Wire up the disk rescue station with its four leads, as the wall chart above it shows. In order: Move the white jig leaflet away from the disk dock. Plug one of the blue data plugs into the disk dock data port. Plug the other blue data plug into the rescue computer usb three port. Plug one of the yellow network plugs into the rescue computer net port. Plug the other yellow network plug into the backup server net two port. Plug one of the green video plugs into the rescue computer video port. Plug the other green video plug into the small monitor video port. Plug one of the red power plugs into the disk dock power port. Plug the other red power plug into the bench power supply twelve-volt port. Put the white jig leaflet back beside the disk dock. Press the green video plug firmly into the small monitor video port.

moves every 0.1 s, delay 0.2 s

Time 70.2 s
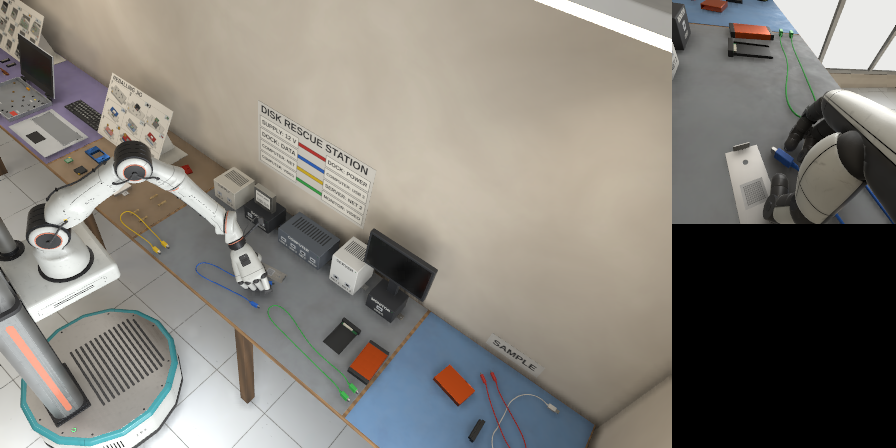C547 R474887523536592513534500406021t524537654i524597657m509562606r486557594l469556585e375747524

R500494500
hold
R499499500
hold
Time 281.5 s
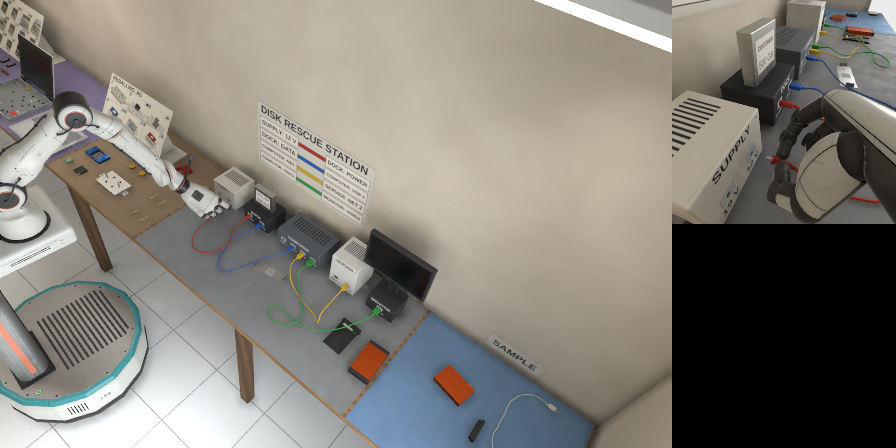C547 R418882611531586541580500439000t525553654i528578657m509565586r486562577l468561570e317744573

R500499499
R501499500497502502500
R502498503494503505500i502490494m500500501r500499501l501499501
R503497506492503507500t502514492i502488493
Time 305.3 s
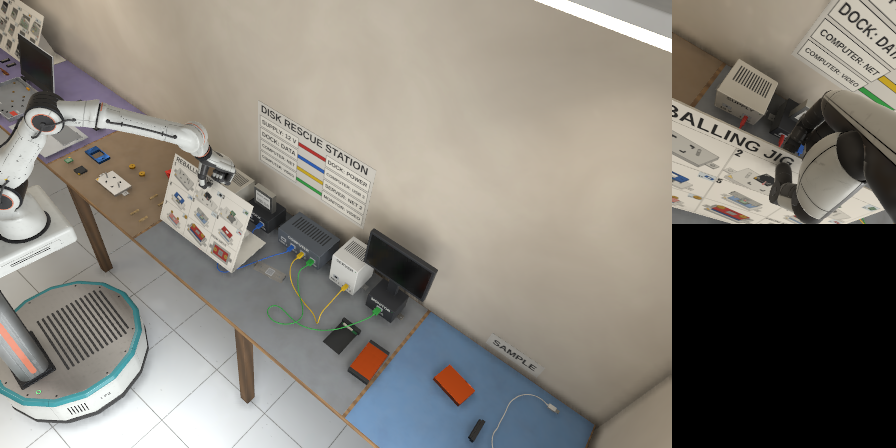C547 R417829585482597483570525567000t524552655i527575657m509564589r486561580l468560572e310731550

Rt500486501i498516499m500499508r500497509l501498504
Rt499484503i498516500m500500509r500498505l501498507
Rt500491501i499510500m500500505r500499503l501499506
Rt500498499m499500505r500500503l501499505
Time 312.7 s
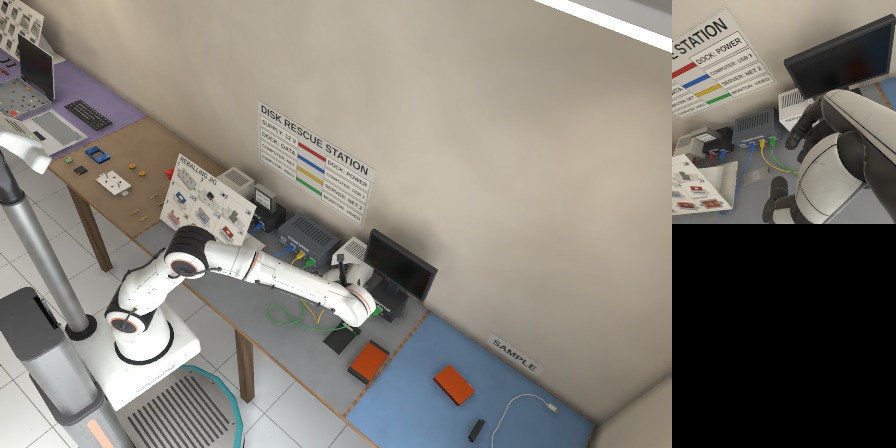C547 R523797467434554552574534558026t523534655i524599656m509562606r486557593l470556585e443728423

B504473500
B503480500
B502485501
B501491500
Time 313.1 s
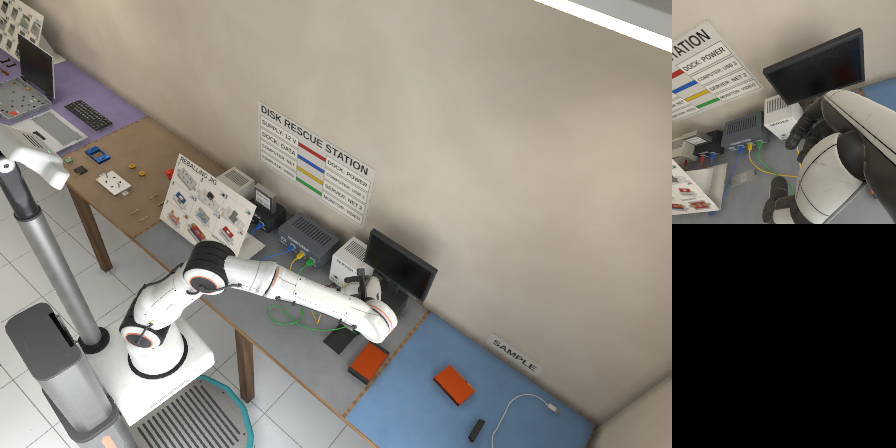C547 R533797458434554553574534558026t523534655i524599656m509562606r486557593l470556585e453728416

hold
hold
R500503501499502499500t501502500i500499500
R503509501499505499500t501508500i500493500
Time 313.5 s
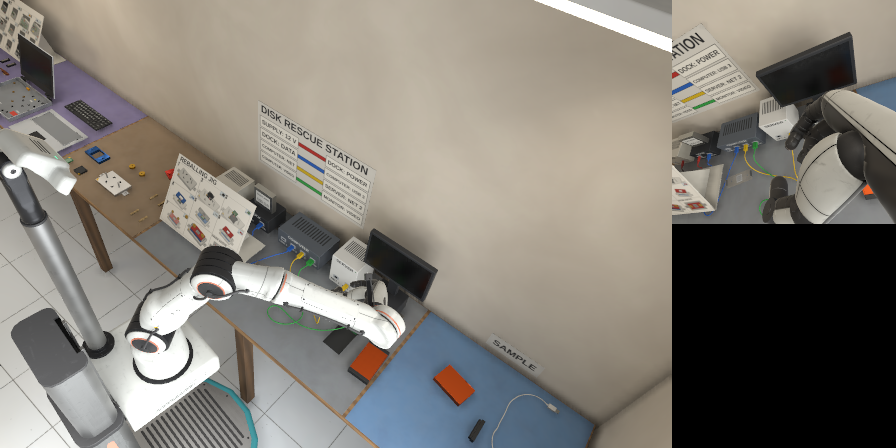C547 R536797456434554553574534558026t523534655i524599656m508562606r486557593l470556585e455728414

R505516503498509498500t501513499i501488500
R506522504497512497500i501488500
R507526505496515496500t500506500i501495500
R508529506496517496500t500503500i501495500
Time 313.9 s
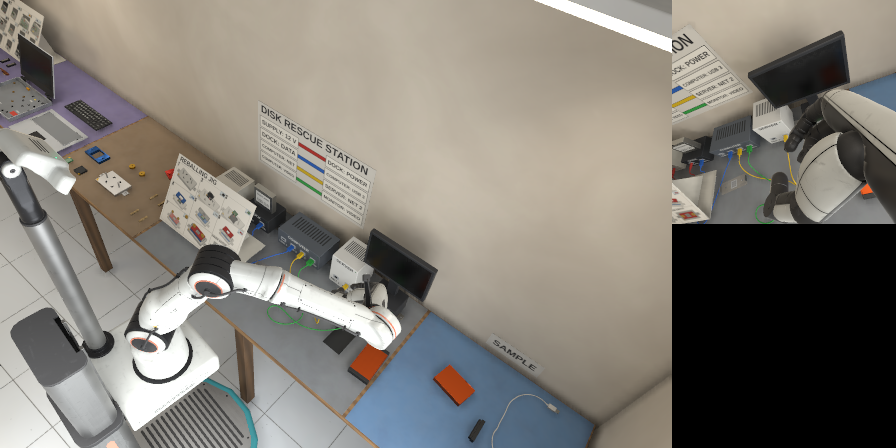C547 R538802458440556557580534550011t524544655i524591657m509562606r486557593l470556585e452727415

R508528506496517497500t499493500i500499499
R508528505495518497500t500500498i501491497m500500498r500500499l500500498
R508527506495518497500t500501500i500498500m501500500r500500501l500499500
R508527507495518498500t501506501i500499501m500500501r500500501l500500501
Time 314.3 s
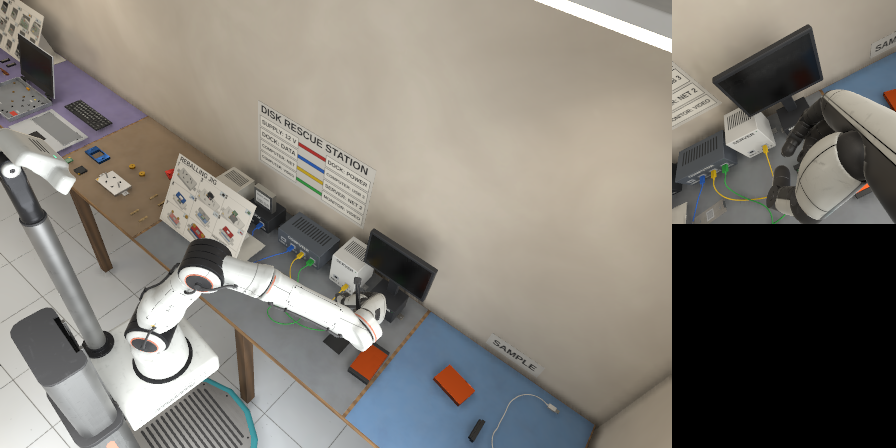C547 R543815461457561566590533528008t524544654i525586656m509562605r486557593l470556585e447723417

R508528507494518498500t501508498i501494498m500500499r500500499l500500499
R508529508494518498500t502517493i503484492m500500496r500500496l501500496
R509529509494518498500t500501500i500499500m500500501r500501500l501500500
R509529510493517498500t499494503i498508504r500500502l500500502
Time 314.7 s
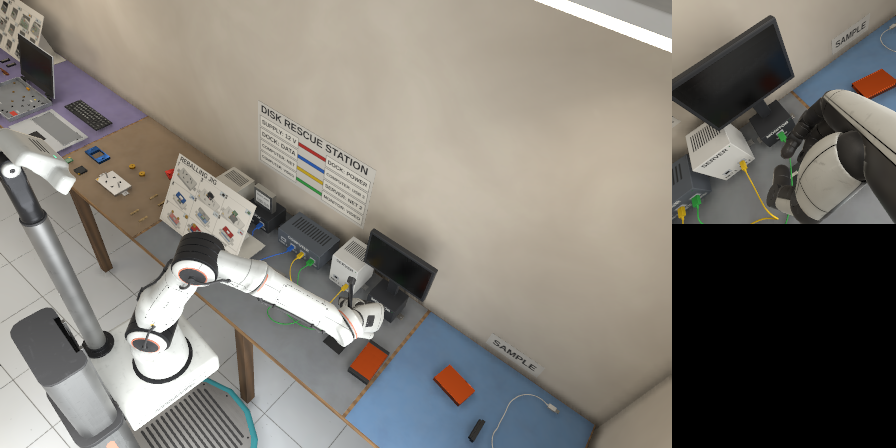C547 R548828464476567570595532502000t525553653i526579655m509562604r486557593l470555584e444722420

R509529511492517498500
R509530512492517498500
R509530513492517497500
R509530513491516497500
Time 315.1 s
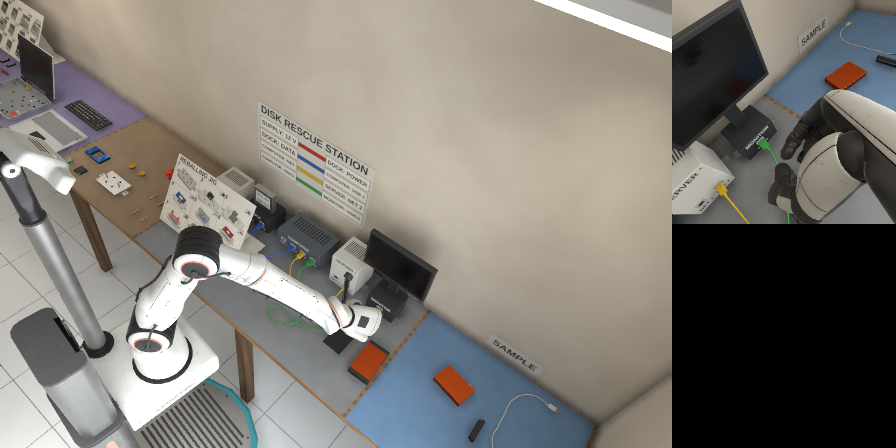C547 R553841468494574567592529476000t524550654i526582657m509562606r486557594l470555585e445722425

R509529514490515497500
R510529515490515496500
R510529515490515495500
R509529515489515495500
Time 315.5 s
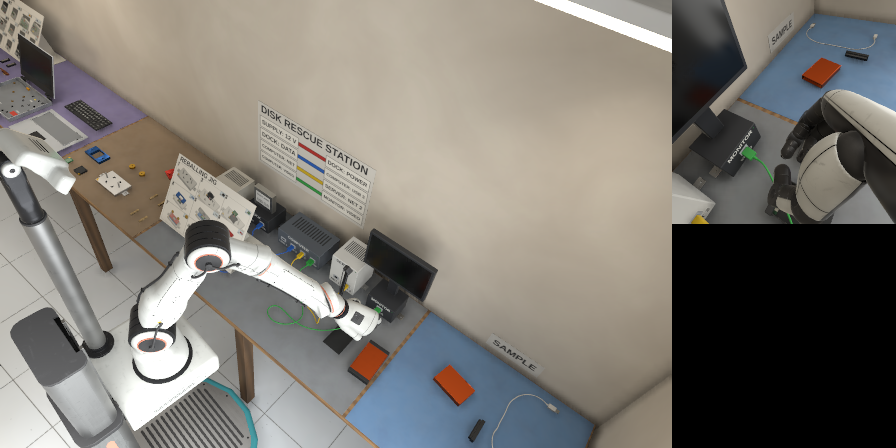C547 R559855473512582556585521452001t524550654i525583657m509562606r486557594l469555585e450726433

R508528515490513495500
R507524514491511495500
R505518510493508496500
R503511507495505497500
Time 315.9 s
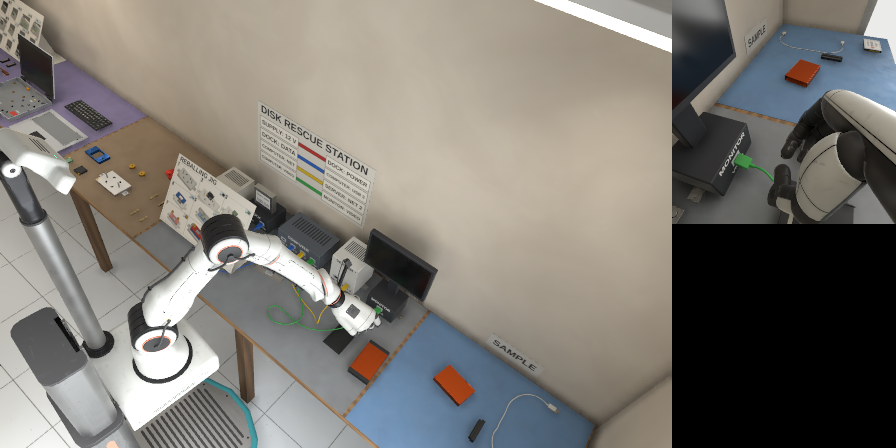C547 R564868478527587540575507434001t524550654i525583657m509562606r486557594l469555585e458734445

R501504502498503498500
hold
hold
hold
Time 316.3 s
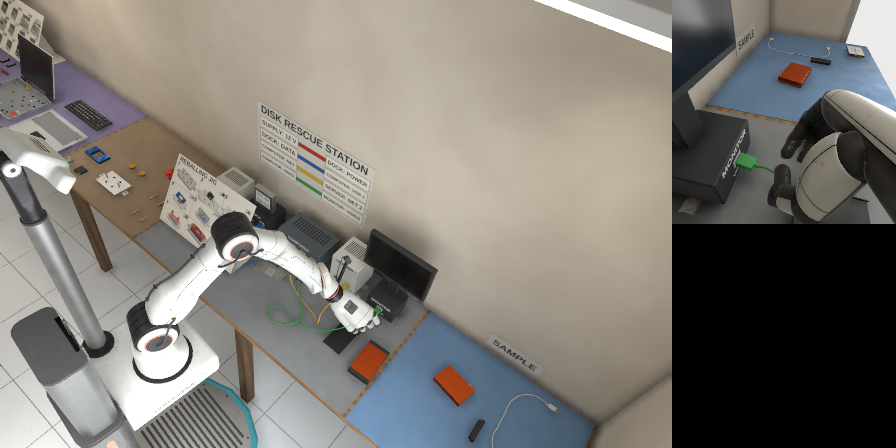C547 R566872480533588533570500429001t524550654i525583657m509562606r486557594l469555585e460737449

hold
R500499500
R501500500
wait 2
R499498499
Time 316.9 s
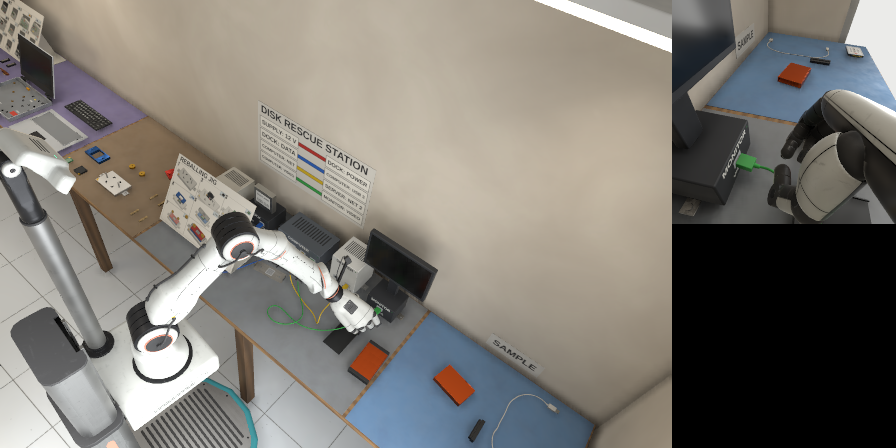C547 R566873480533588533570500429001t524550654i525583657m509562606r486557594l469555585e460738450

hold
hold
R502501501499500501500i500501500m499500500
R505504504498500502500
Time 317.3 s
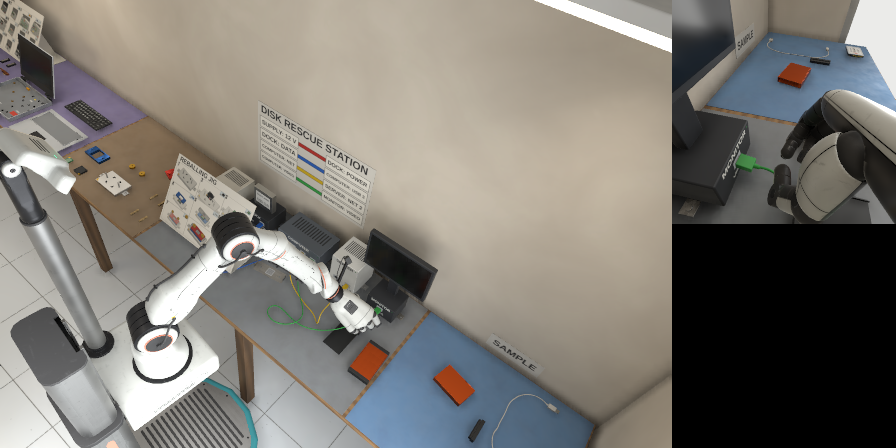C547 R566872480533588533570500429001t524550654i525583657m509562606r486557594l469555585e460738449

R508506507497500503500
R510506508497500503500
R511507508496500503500i501500500
R512509507496500503500
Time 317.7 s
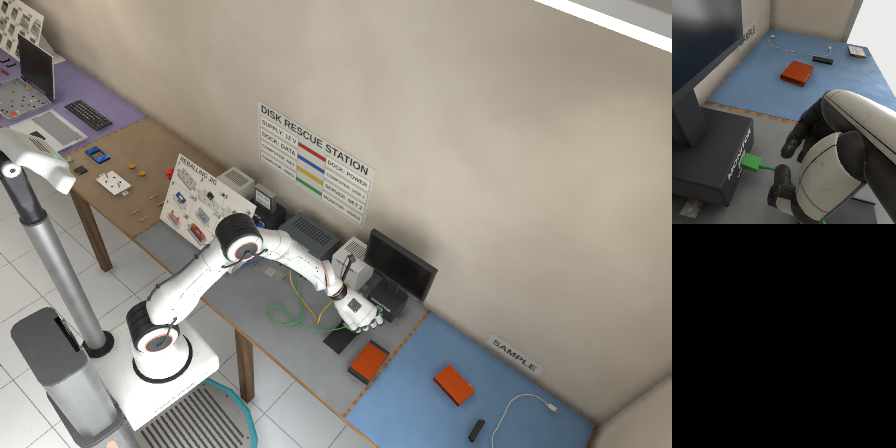C547 R569875483530591530570500429002t524550654i526583657m508562606r486557594l469555585e463741452

R509511505498500502500
R505512503
R502512502
R501509501i499500500m501500500
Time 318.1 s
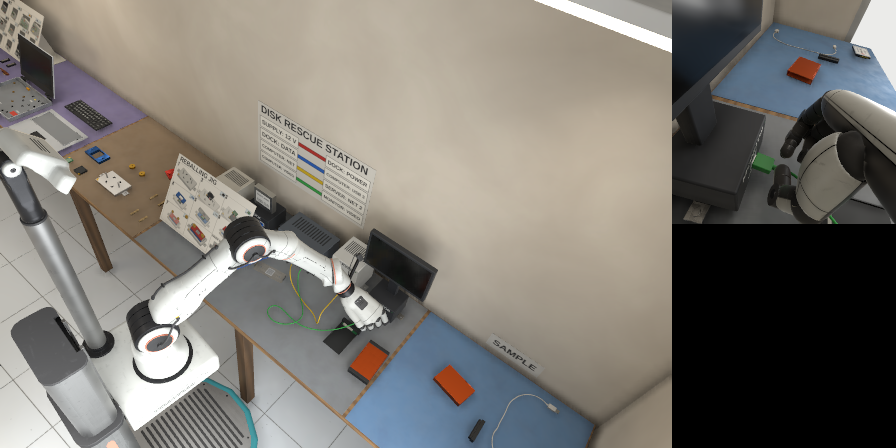C547 R573881485526593526570500429002t524550654i527583657m508562606r486557594l469555585e467748455

R499505500
hold
hold
Rt500505500i500495500
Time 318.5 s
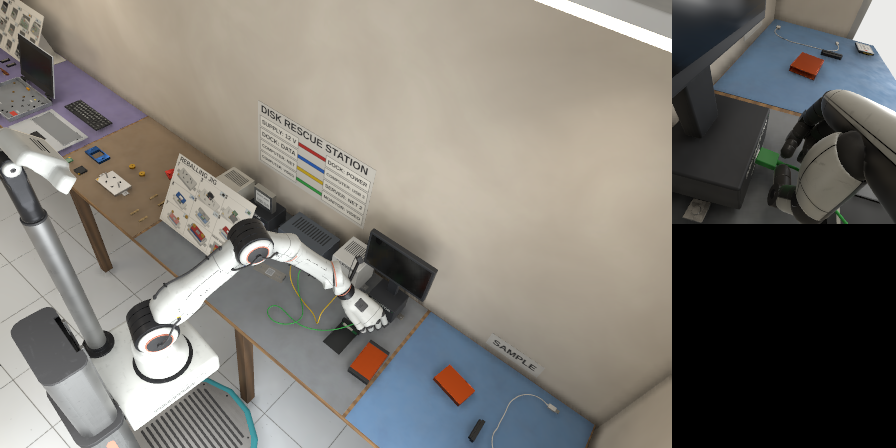C547 R574883486527593526570500429002t524550654i526583657m509562606r486557594l469555585e468749456

R500499499
R500498499t500499500i500495500
R501498499t500497500i501495500
R501498501i500495500
R501498502i501495499
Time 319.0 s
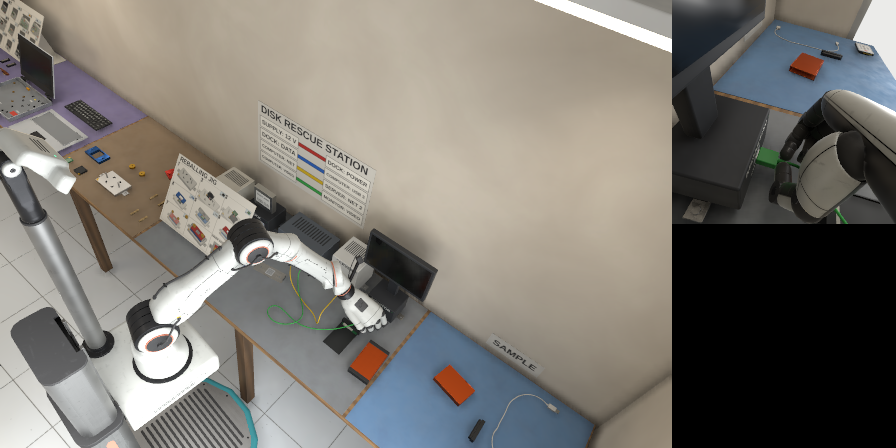C547 R574883486527593526570500429000t524552654i526578657m509562606r486557594l469555585e468749456

R502498503i501495499
R503498504t501506498i501495497m499500499
R503497505t503517493i503485491m500500496r500501497l501501497
R503496506t504526487i505476483m500499495r500500496l501501496
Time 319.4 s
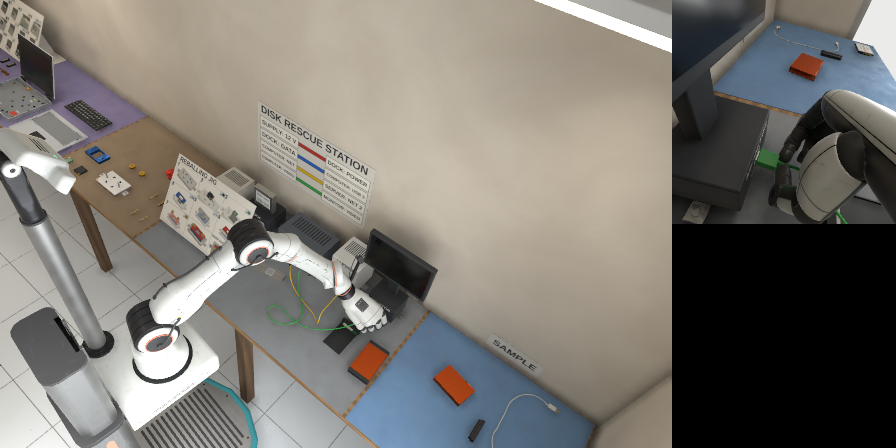C547 R574883485527593526570500428000t523550654i527575658m509562606r486557594l469555585e469750456

R504496507t505527485i506474481m500500495r500500496
R505496508m500500495r500500496l501501496
Rt505526485m500500496r500500496
Rm500500496r500501496l500501497
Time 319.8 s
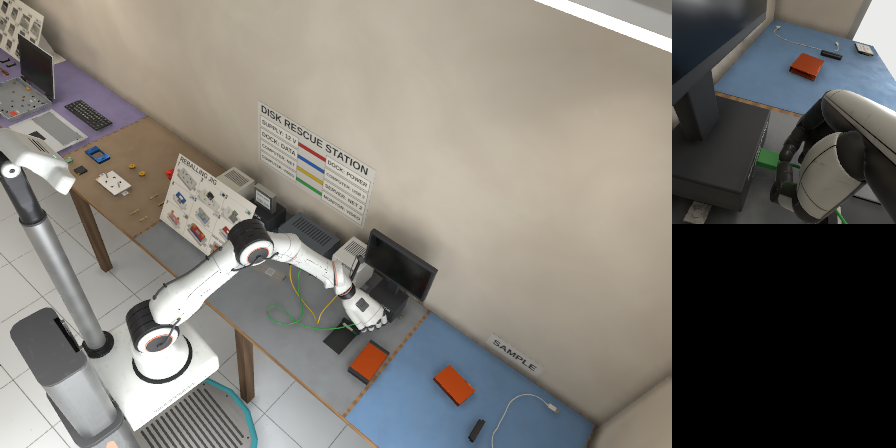C547 R574883486526593526570500428000t523554654i527574656m509562600r486557589l470556581e469750456

Ri506474481m500500496r500501496l500501497
Rm500500496r499501496l500501497
Ri506474482m500500497
R505494507t504516491i504485488m500500501r500500501l501499501
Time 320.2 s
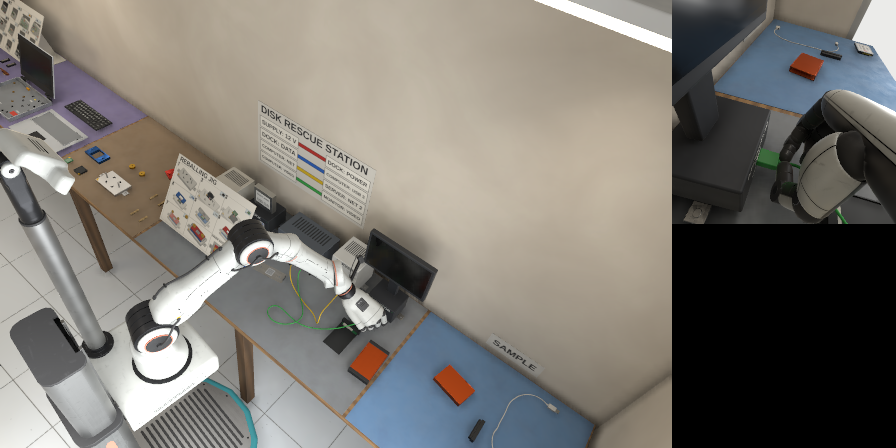C547 R574883486527593526570500428000t523555654i527574656m509562594r486558584l470558576e469750456

Rt502498498i500505497m500500503r500498504l500499502
R503495506t501484503i498520500m499500510r500499509l501498508
R502496503t501480504i497522501
R500498500t502479505i497520502m500500507l500499506
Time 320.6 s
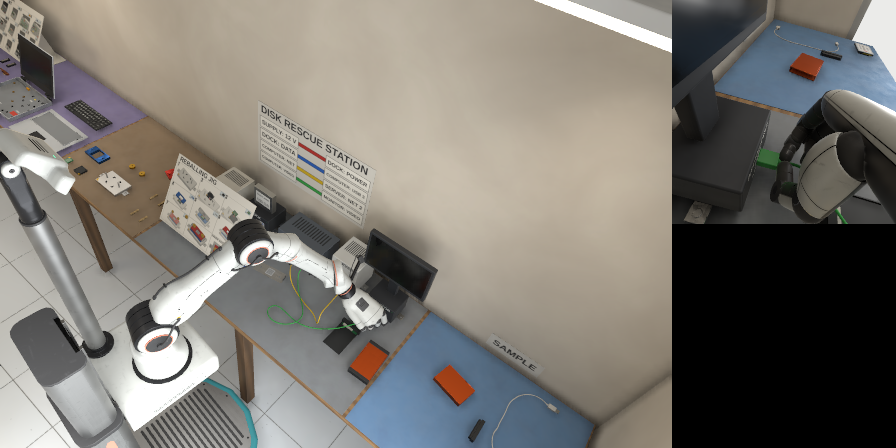C547 R574883486526593526570500428000t523554652i526577654m509562595r486557586l469557577e469750456

R497501499t503487501i499506500r500500503
R496501497t500500498i500499500m500500503r500500502
R498498497
R499496498t500504499l501500500
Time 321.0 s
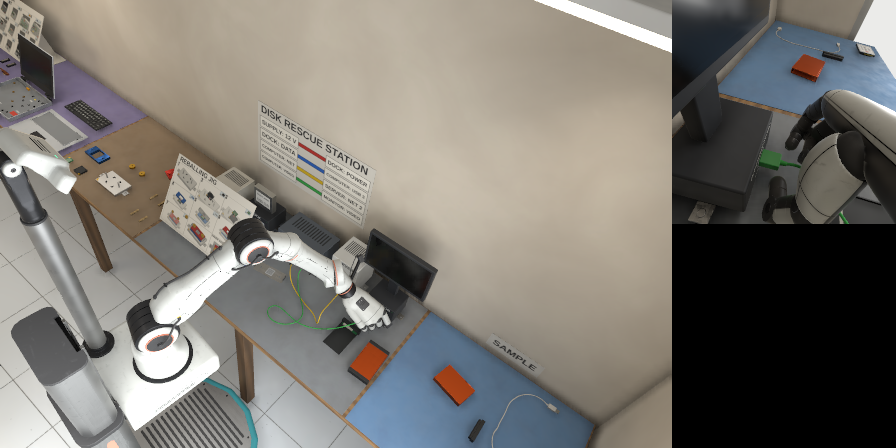C547 R574883486527593526570500429027t524532656i524599656m509561604r486557593l469556585e468749456

R498495498t500502500
R497491498
R496485496
R493478494
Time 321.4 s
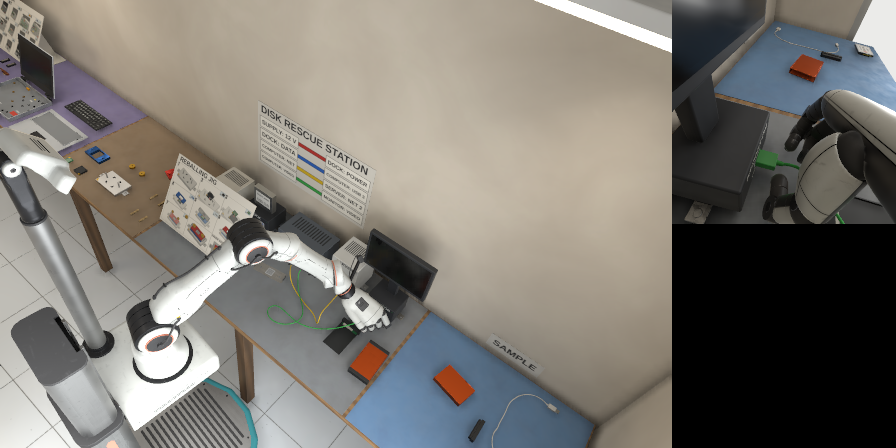C547 R574881485527593526570500429021t524537654i524597656m509561606r486557594l470556585e467748455

R490474492501501500500
R485477492504504499500
R482481492507508498500
R479483493509511497500
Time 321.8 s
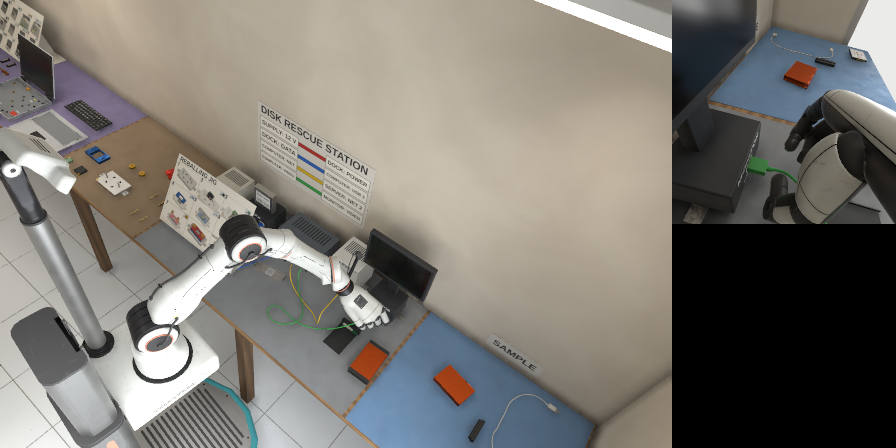C547 R571872483528592527569500428021t524537655i524597656m509561606r486557594l470556585e461740451

R478482493510513496500
R477483493511513496500
R476483493511513497500
R476483493511513497500
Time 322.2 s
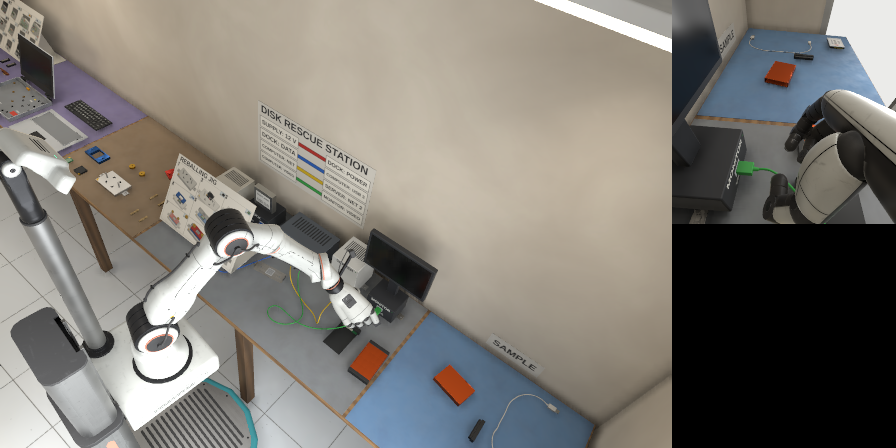C547 R562864480538586534556508417021t524537655i524597656m509561606r486557594l470556585e453732448

R476483493511513496500
R477484493511513496500
R477484493511513497500
R478484493510512497500
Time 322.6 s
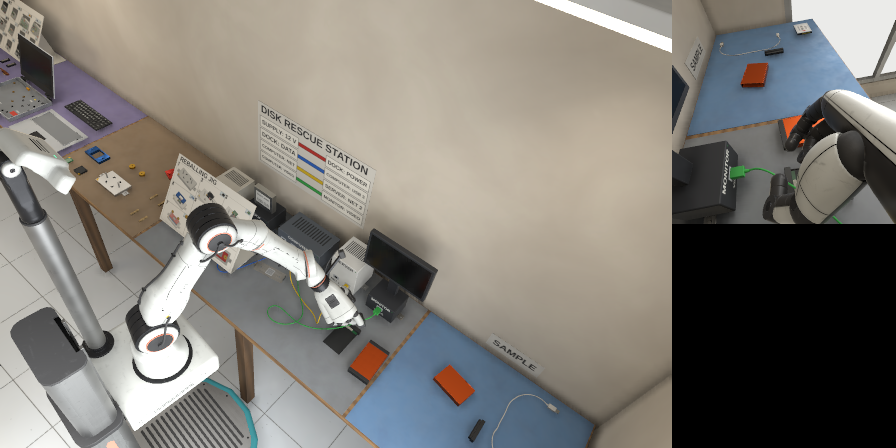C547 R553856477551577539540520410021t524537655i524597656m509561606r486557594l470556585e444725444

R481486495509510497500
R486490497507508498500
R491494497504506499500
R495497498
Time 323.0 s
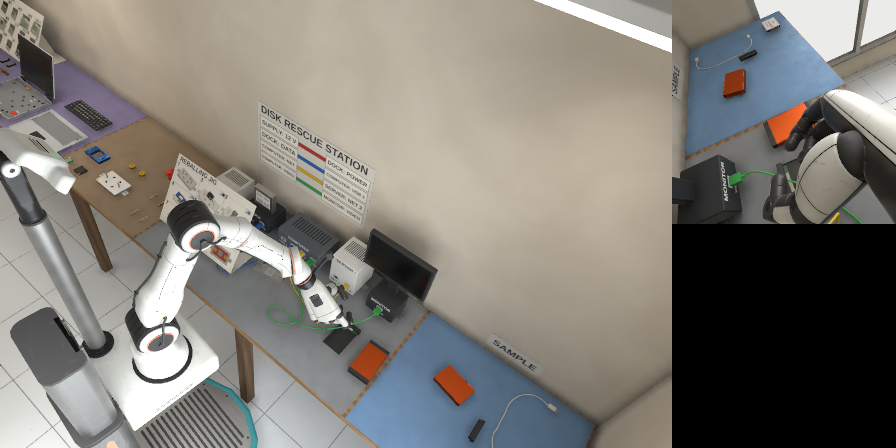C547 R545849474561568540525532409021t524537655i524597656m509561606r486557594l470556585e435721441

hold
R500499500
hold
hold
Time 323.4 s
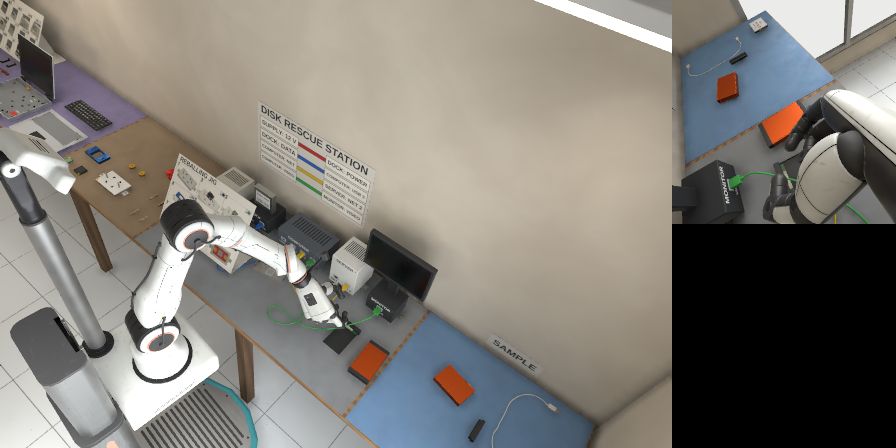C547 R543848474563567539522534408021t524537655i524597656m509561606r486557594l470556585e434720441

hold
hold
hold
hold
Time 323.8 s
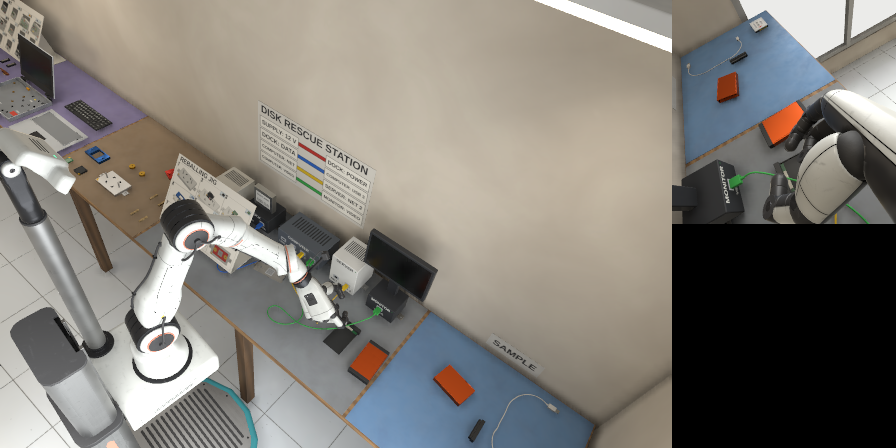C547 R543848474563567540522534408021t524537655i524597656m509561606r486557594l470556585e434720441

hold
hold
hold
hold
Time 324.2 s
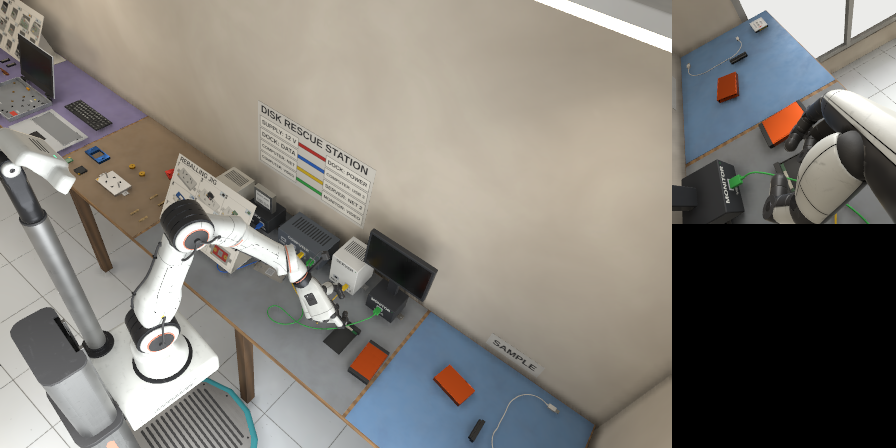C547 R543848474563567540522534408021t524537655i524597656m509561606r486557594l470556585e434720441

done
